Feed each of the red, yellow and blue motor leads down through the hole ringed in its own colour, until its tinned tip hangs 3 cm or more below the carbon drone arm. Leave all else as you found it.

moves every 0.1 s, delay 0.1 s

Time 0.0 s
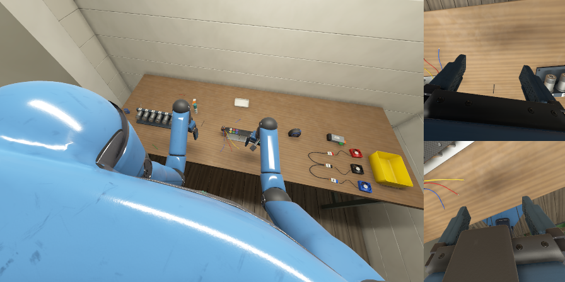C561 R559695343500600500588500453094e552642263 L462686361500600500412500547094e455652286

hold
B503504504
B509516514
B516529526
R496501505 B521539534
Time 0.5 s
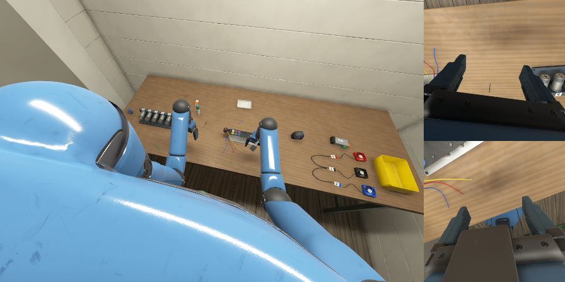C560 R558695344499600501588501453094e552642264 L461685363499600501412499547094e455653288

L494505507 B523541536
B520536532
B513524522
B505509509
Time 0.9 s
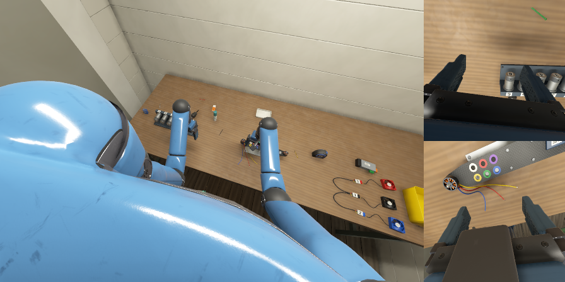C561 R560696341501600499588499453094e556641258 L463687360501600499412501547094e459652281

hold
hold
hold
hold
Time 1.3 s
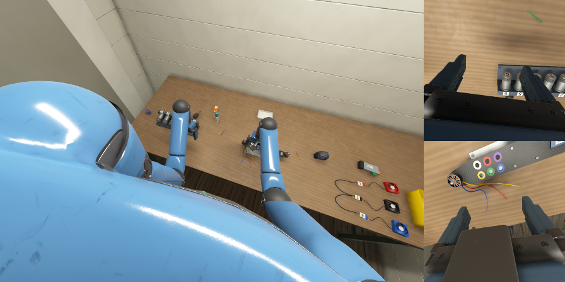C560 R558695344500600500588500453094e551642266 L461685363500600501412499547094e453653289

hold
hold
hold
hold
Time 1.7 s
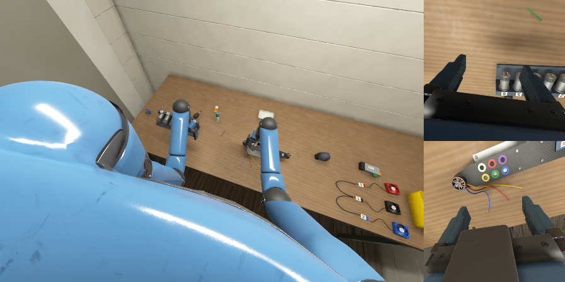C561 R560695342500600499588499453094e554641261 L462686361500600500412500547094e457652284

hold
R501499499 B500500500
L499503502
Re500506501 L498508503e500506500
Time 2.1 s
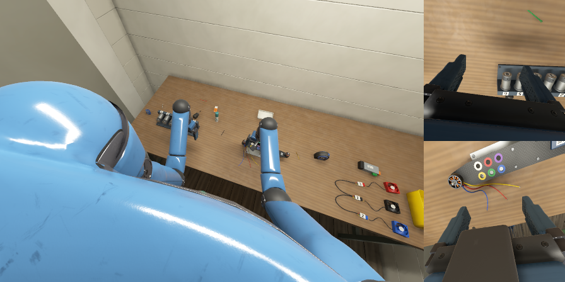C561 R559695343500600500588500453094e552642264 L461686362500600500412500547094e454653287

Re500511501 L499511501e500512500
Re500514502 L500512499e500515500
R501498498e500515502 L501514498e500516500
Re500516503 L501516498e500518500
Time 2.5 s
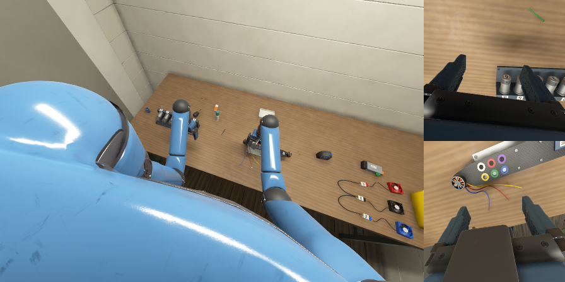C561 R559690343500600500588500453094e553640263 L462686361500600500412500547094e456652286

Re500517503 L500518500e500519500
Re500517504 L499519501e500519501
Re500516504 L499518501e500518500
Re500514504 L500516500e500516500
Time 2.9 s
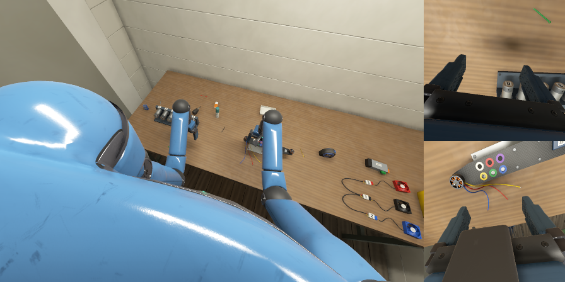C561 R559682343500600500588500453094e553640265 L462686362500600500412500547094e455651286

R500500500e500511504 L501513499e500514500
Re500509503 L501510499e500511500
L500506500e500507500
hold
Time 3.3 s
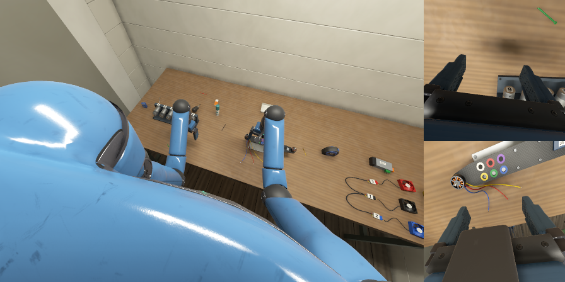C561 R559676343500600500588500453094e553639266 L462686362500600500412500547094e455652286

hold
hold
R492499488503496499500 L496497494502505504460
R484498477505492498500 L492494489504510509460
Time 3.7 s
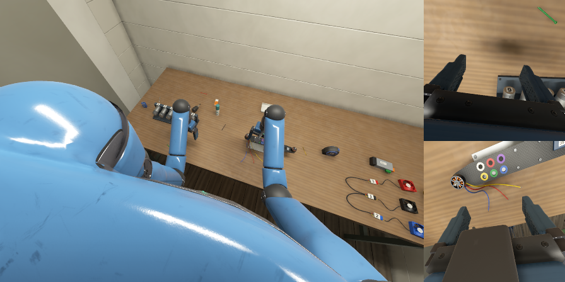C561 R559676342500600501588500453094e553640266 L461686361499600500412499548094e455652286

R481497473506491497500 L490491486504513512460
R483497475506492497500 L490490486504515513500
R490498485 L490491488505517514460
R497500496501498500500 L490492490506519516460
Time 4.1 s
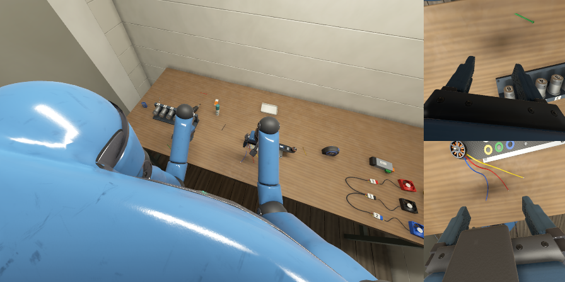C561 R551674332504599510594500465094e549647254 L457682356482598510426480565058e455654279

L491493492506520517469
L493494493506522517500
L496495494507524518500
L499495495508526519500
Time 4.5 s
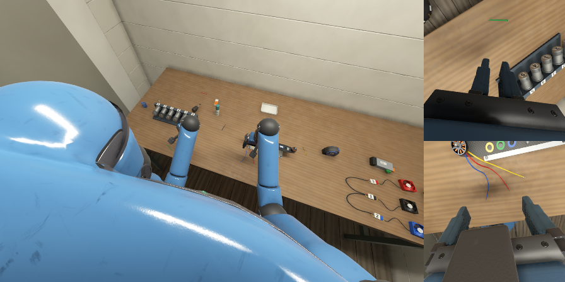C561 R551675331503599510594500466094e549647252 L453679352464589528459458581020e453654266

L503496497508528520500
L507498498508529520500
L513500499509530520500
L518501499509531521500
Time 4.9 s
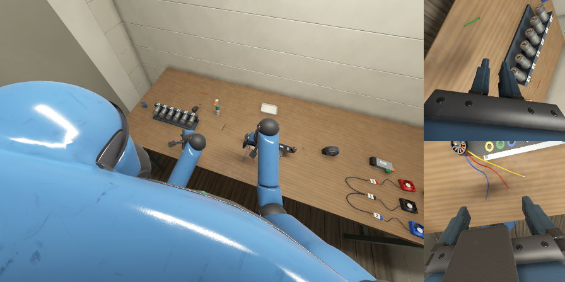C561 R551675332503599510594500466094e549647252 L456677351457571556511443581020e445652252

L524503497509531521500
L529504495510532520500
L534505493510532520500
L538506490510531520500
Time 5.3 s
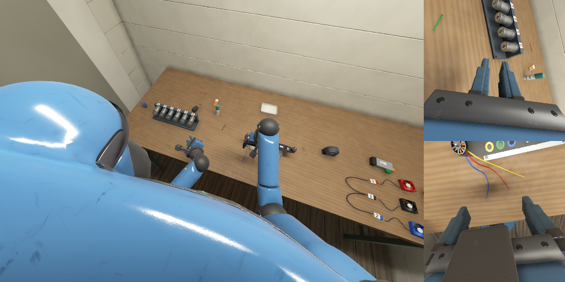C561 R551675332503599510594500466094e549647252 L467679349472549582563445554020e431648243

L541507487510531520500
L542508484510530519500
L543509480510529518500
L543509477510528517500
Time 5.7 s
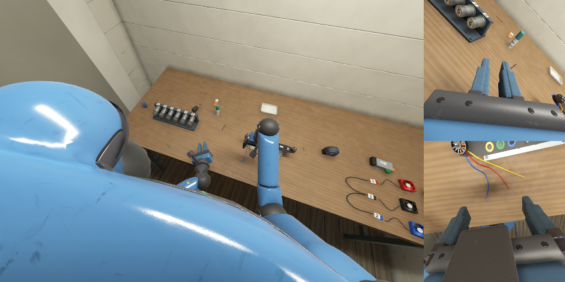C561 R551675332503599510594500466094e549647252 L486682343502530595593465510020e419644246

L541509476510526516500
L538509475510524515500
L534509474509522513500
L529508476508519511500
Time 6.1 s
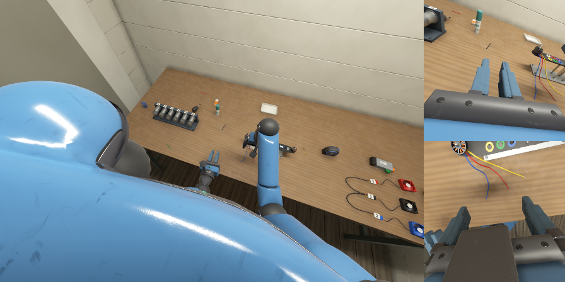C561 R551675332503599510594500466094e549647252 L503686331533520592594491469020e413644255

L517505486505511506500
hold
hold
L500499500
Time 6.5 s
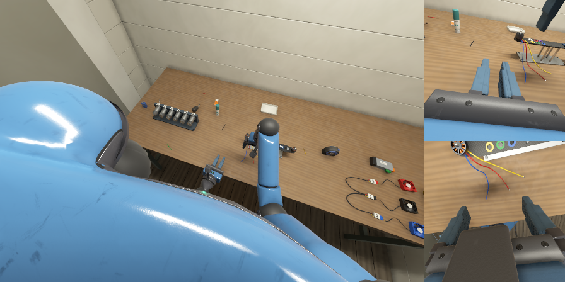C561 R551675332503599510594500466094e549647252 L509687326544517588590500456020e412644260

hold
hold
R504506502499492500460
R508513504498484499460
R511516505498482499460
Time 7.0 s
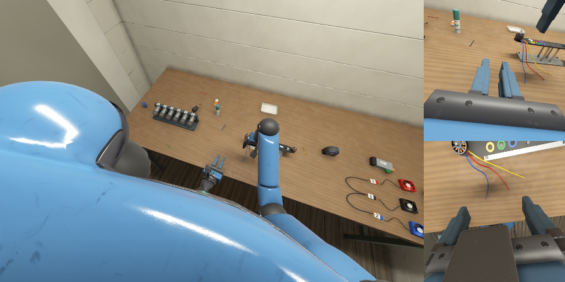C561 R552676332503600509596500470094e549647252 L509687326544517588590500456020e412644260

R513517505498482500500
R513518504498481500500
R513519504498481500460
R512519504499482499466
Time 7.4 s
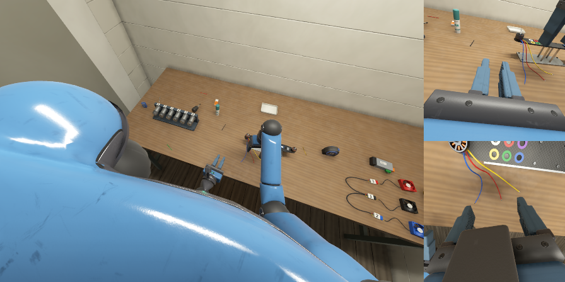C561 R557683334501600506600499499070e551647254 L509687326544517588590500456020e412644260

R512519504499482499500
R511519503498481500500
R511518503498481500500
R509518503498482499500
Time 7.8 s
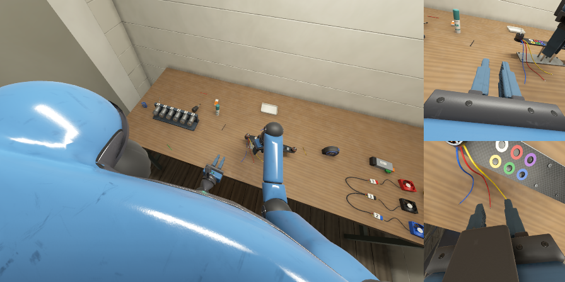C561 R562692336500600504596499527036e553646255 L509687326544517588590500456020e412644260

R507517502498482499500
R505515500499482500500
R503512500499483500500
R501507500499489500500
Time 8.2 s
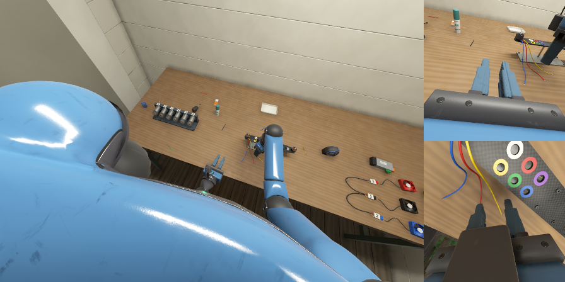C561 R565700337500600501585500553036e554645257 L509687326544517588590500456020e412644260

hold
hold
hold
R499504501500500499477
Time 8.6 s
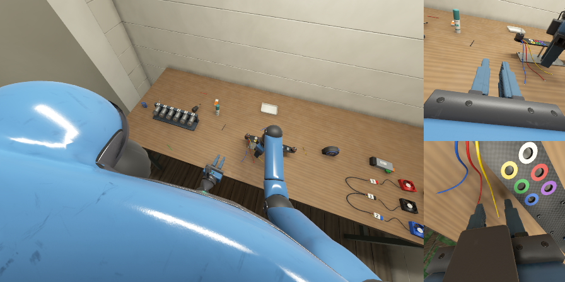C561 R566702337500600500579500561036e555645258 L509687326544517588590500456020e412644260

R498508502
R498508502
R499508501
R499511501
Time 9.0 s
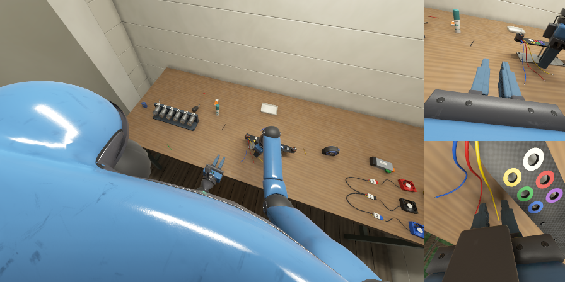C561 R565705337501600500579500561018e554644258 L509687326544517588590500456020e412644260

R500514500
R500512500
R500509499
hold
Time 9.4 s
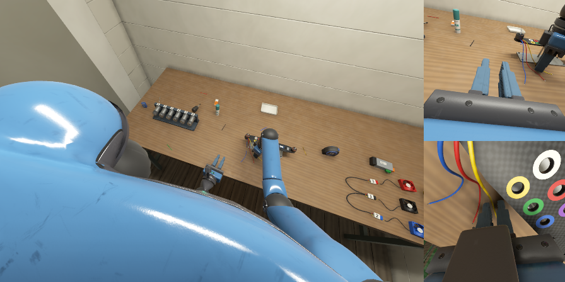C561 R565710338500600500579500561013e554644259 L509687326544517588590500456020e412644260

R500502499
hold
R500502499500500500487
hold
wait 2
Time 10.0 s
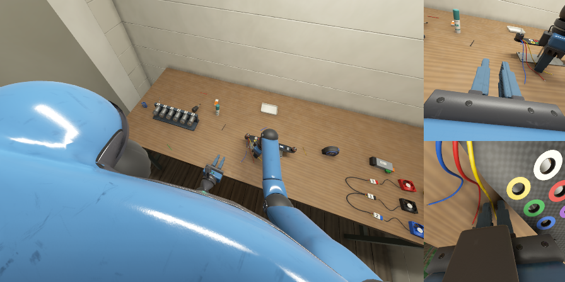C561 R565710338500600500579500561013e554644259 L509687326544517588590500456020e412644260

hold
hold
hold
hold
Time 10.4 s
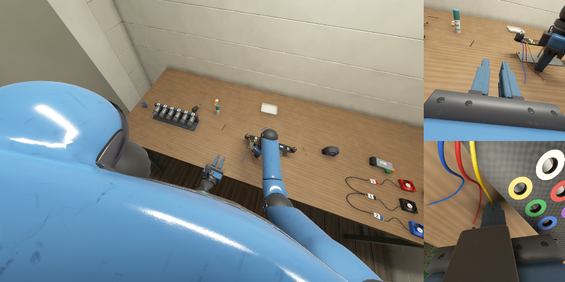C561 R565710338500600500579500561001e554644259 L509687326544517588590500456020e413644260

R501493500503500503500
R502483500506499506500
R503476500510498509500
R502474501513498512500
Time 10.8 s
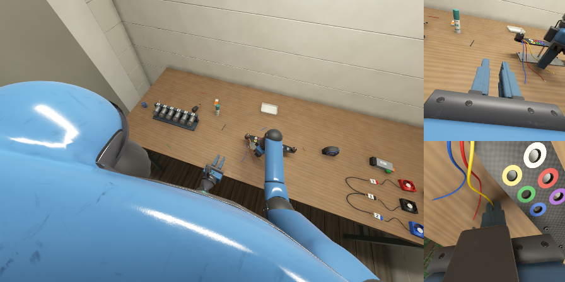C561 R565706337494600507578501562001e555645256 L509687326544517588590500456020e412644260

R500472502513497513500
R500470504513497513500
R499470507514497513500
R498471509514497513500
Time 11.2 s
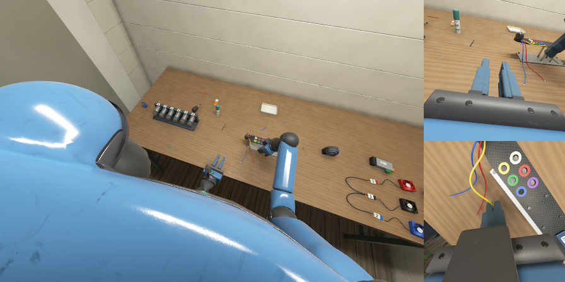C561 R566693339474593526575502566001e558648249 L509687326544517588590500456020e412644260

R497473511513497513500
R496474514513497513500
R494476516514498513500
R492481518514498513500
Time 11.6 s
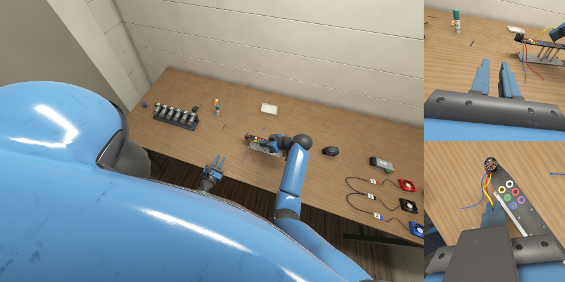C561 R564681345456579543572503570001e560649247 L509687326544517588590500456020e412644260

R490487519514497513500
R490492519514497513500
R491497518514497513500
R491501516514498513500
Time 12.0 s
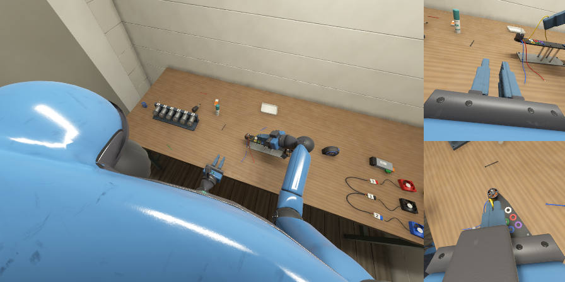C561 R560676353440558555568501573001e562648248 L509687326544517588590500456020e412644260

R492503512514498513500
R494504508513498512500
R497503504508499507500
hold
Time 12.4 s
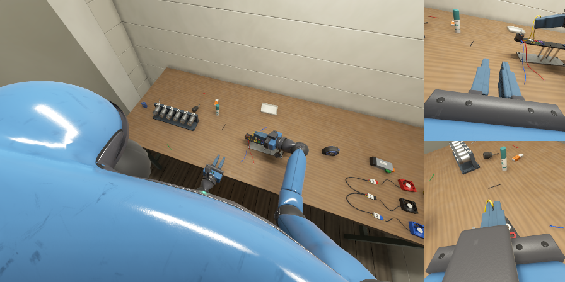C561 R557678358430535562566499575001e564647249 L509687326544517588590500456020e412644260

hold
hold
hold
hold
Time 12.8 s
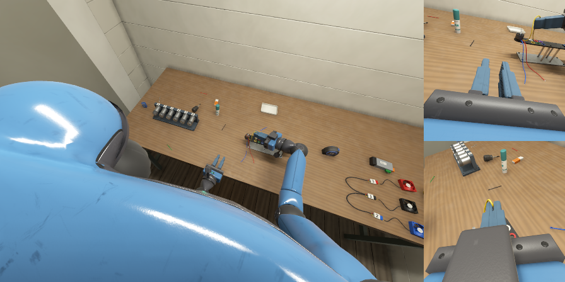C561 R557677358429534562566499575001e564647250 L509687326544517588590500456020e412644260

R501499498502500504500
R502499496505499507500
R503500495506499508500
R503499496505500507500
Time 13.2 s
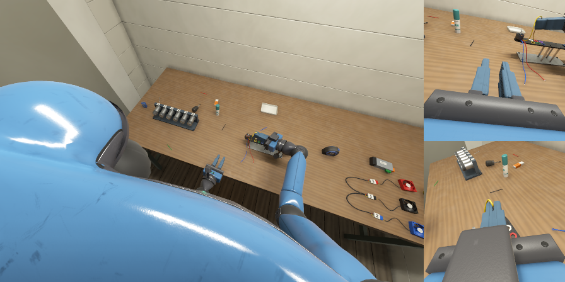C561 R557677357427526563565499576001e565647249 L509687326544517588590500456020e412644260

R502501498503500504500
R501504499501500502500
R501506499
R502506498501500501500
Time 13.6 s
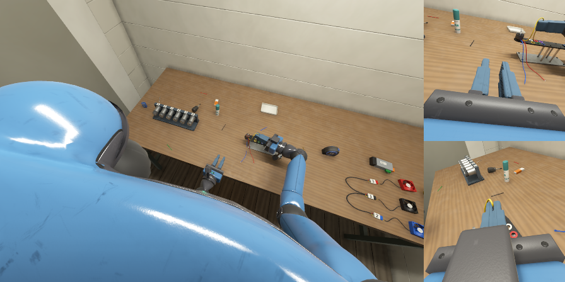C561 R558678356426519564565500576001e566647250 L509687326544517588590500456020e412644260

hold
hold
R500500500
hold
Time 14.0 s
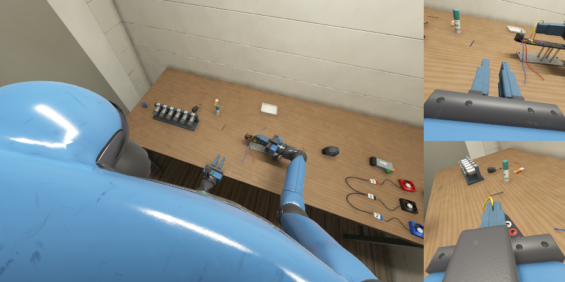C561 R559680355426518564565500576001e566646250 L509687326544517588590500456020e412644260

L503501501500500500503
R500502500 L517507506
R501505499499500499500 L532513510
R502506499498500499500 L541514510
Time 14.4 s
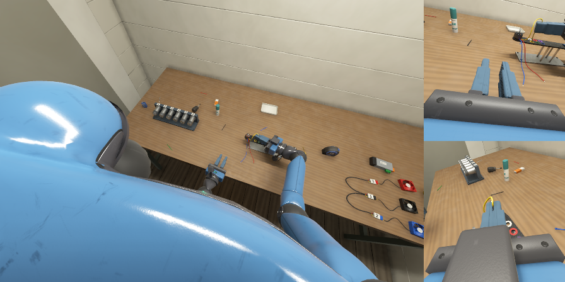C561 R559680355426518564565500576001e567646250 L515689328544517588590500456022e416645260

R501506500498500499500 L544512509
R501506500499500498500 L546510508501497500500
R500505499499500498500 L545508506502493500500
R500505499498500498500 L545505506502492499500
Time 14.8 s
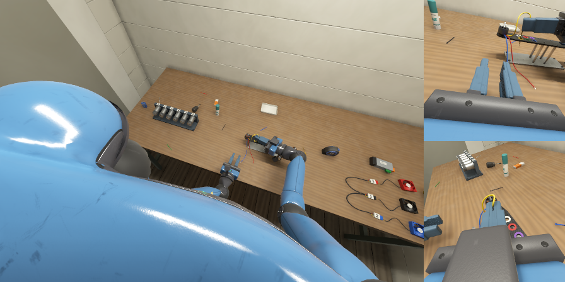C561 R559683355426521564565500576001e566646250 L534695332540515590591500459023e435652265

R500506500498500498500 L543504508503492499500
R501505500498500499500 L540503512503492499500
R501505500498500499500 L537502515502492499500
R500504500498500498500 L529501521502492499500
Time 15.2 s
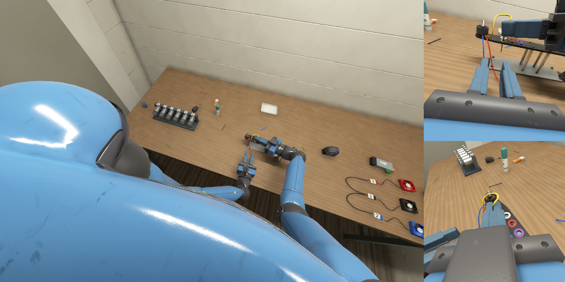C561 R559686355427525563565501576001e566646251 L553696336529510595596500471023e462654270

R499503500 L521501525503493499500
L512500528
R500500500 L507500528500499500500
L504500524
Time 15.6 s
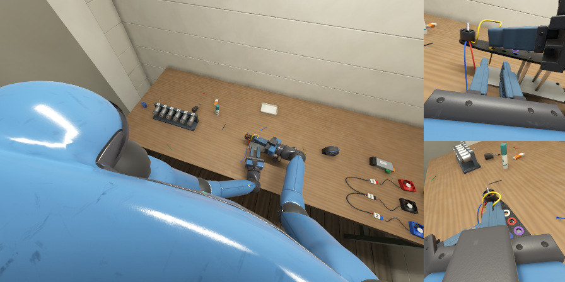C561 R559687355427527563566502576001e566646251 L561697348521506598598500479023e482649275

R500499500499500500500 L503500517
L502500509
hold
R500500499
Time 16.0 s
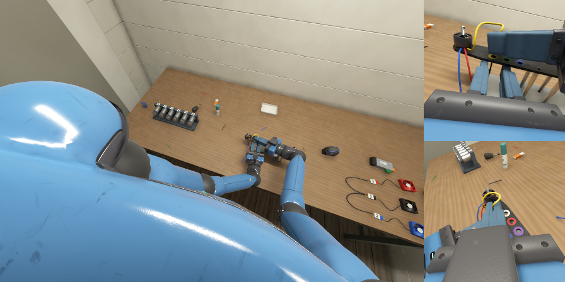C561 R559687355427527563566502576001e567646251 L562697354521507598598500479023e487647278

L500500499500500500477
hold
hold
hold
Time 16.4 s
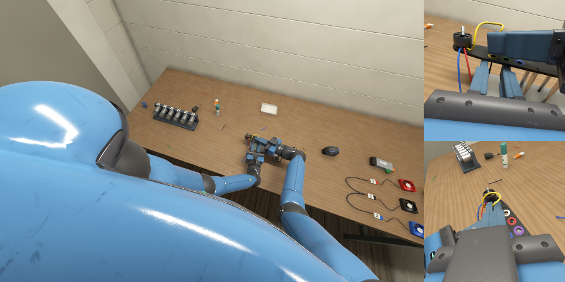C561 R559687355427527563566502576001e567646251 L562697354521507598598500479023e487647278

hold
hold
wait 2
R500499500501500500510
R500499500501500500509
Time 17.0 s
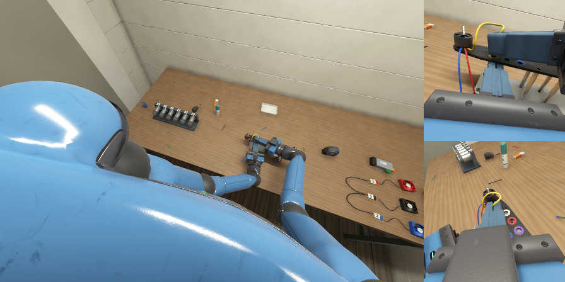C561 R559687355427528563566502576001e567646251 L562697354521507598598500479001e487647278

hold
hold
hold
L500499500
